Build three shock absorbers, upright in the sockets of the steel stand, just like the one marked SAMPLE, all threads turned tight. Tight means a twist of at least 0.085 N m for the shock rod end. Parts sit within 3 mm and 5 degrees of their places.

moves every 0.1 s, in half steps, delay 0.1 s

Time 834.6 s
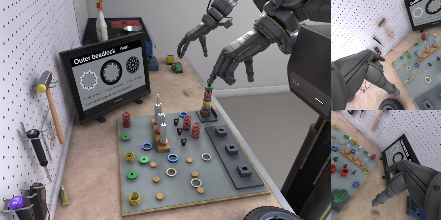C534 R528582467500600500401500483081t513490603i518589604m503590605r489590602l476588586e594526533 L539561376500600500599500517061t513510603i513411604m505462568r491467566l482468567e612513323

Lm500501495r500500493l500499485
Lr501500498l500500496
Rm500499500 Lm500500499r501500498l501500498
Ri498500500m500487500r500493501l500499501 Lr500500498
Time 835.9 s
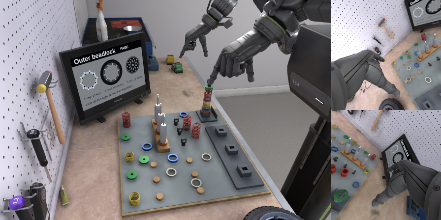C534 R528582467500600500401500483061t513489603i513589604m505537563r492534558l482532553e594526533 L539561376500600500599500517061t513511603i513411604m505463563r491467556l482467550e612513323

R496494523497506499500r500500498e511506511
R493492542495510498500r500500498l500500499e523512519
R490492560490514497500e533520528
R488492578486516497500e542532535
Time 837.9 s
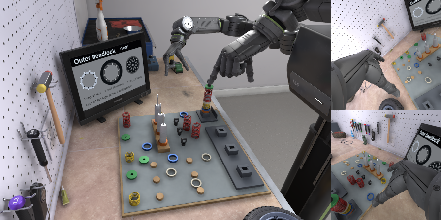C534 R512601466533581452416502445061t513489603i513589604m505537563r492534556l482533550e580573539 L538561377500600500598500517061t513511603i513411604m505463563r491467556l482467550e612513323

R481486415510460515500e424456445
R483484431513466516500e438446448 Le500500500
R485482446515472516500e451444453
R486482460514478514500e465450462
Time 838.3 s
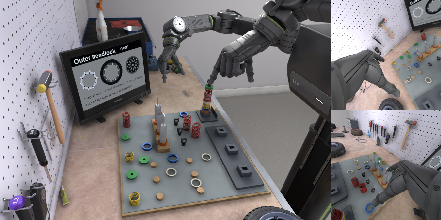C534 R509599454535587465430499428061t513489603i513589604m505537563r492534556l482533550e569565530 L538561376500600500599500517061t513511603i513411604m505463563r491467556l482467550e613513323

R489484474512484513500e472460468
R493488483510490509500e482468477
hold
R500496496503498503500
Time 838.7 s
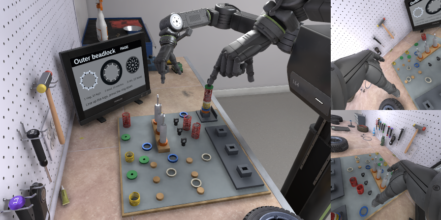C534 R507597450533590473436500423061t513489603i513589604m505537563r492534556l482533550e566559526 L539561376500600500599500517061t513511603i513411604m505463563r491467556l482467550e613513323

hold
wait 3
R504496498
hold
R506496498
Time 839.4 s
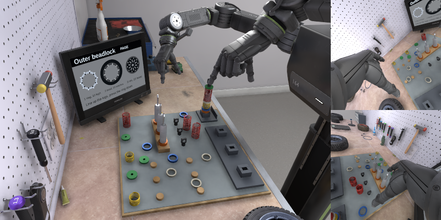C534 R507597450532591473436500423061t513489603i513589604m505537563r492534556l482533550e566558526 L539561376500600500599500517061t513511603i513411604m505463563r491467556l482467550e613513323

hold
hold
hold
R482502492t500502500i500499500 L480516510503506501500t500498501i500502501
R458508482t500507501i500493501 L458536524507514501500t500493501i500507501
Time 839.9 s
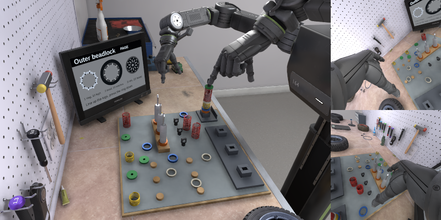C534 R507597450532591473436500423060t513490603i513588604m505537563r492534556l482533550e566558525 L538562377500600500599500517061t513510603i513411604m505463563r491467556l482467550e612513323

R431534468t500512501i500489501 L429564537515530500500t500488501i500511501
R419562455t500515501i500486501 L408584546522544502500t500488501i500511501
R431588448t500513500i500486500 L399600549530556499500i500512500
R457600448t500512500i500487500e459546437 L400606551534564499500t500496499i500512500
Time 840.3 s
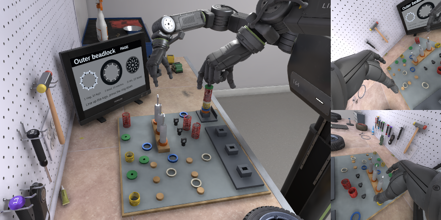C534 R496603445533590473436500423041t513503605i513575605m505537563r492534556l482533550e557563514 L527571383501600508600499500043t513498606i513423605m505463563r491467556l482467550e600522323

R488592460t500503500i500498500e475538460 L404610552537568496500t500497498i500511500
R507570474t500508500i500494500m500500498r500500498l500500499 L408612555536570494500t500492499i500505500
R512542487t500504500i500496500m500500499r499500500l500500499 L410618556536566492500t500490500i500504500
R509520494m500499500l501500500 L414624559531560492500t500498500i500504499m500500499r500500499
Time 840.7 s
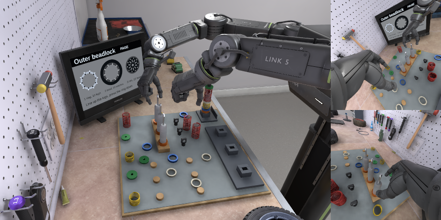C534 R493617439533591473436500423027t513512605i513567605m505537562r492534555l482533550e554568510 L511589392512596524593497462031t513492604i513435605m505463563r491467556l482467550e583544325

Rt500500499m500500501r500500501l500500501 L426630558527550491500t500495500i500509499m500500497r500500498l500500498e412646587
Rt500505499i500494499m500500499r500500499l500500499 L443628557519538492500t500497500i499500500m500501500r500499500l501500500e431626595
Rt500501500i500499500m500501500r501500500l500501500 L470610549513522495500t500497500i500501500m500500501l501500500e457592576
R504496500500498500500t500505500i500495500m500500499r500500499l500500499 L493586537t500498500i500496501r500500501l500500501
